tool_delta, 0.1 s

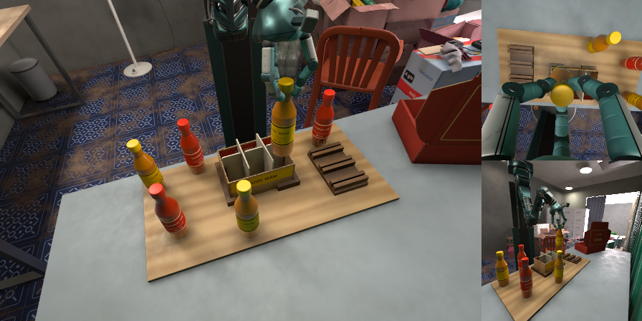R 63 285 424, 8 95 -29, -98 12 13, 19, tips 0 -18 151, 15 9 152, -16 9 151. Base. Camera 1398, -6 75 66, 100 8 0

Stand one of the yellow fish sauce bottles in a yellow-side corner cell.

R486504499500499499485t500521488i471484479m528485481 B500500500
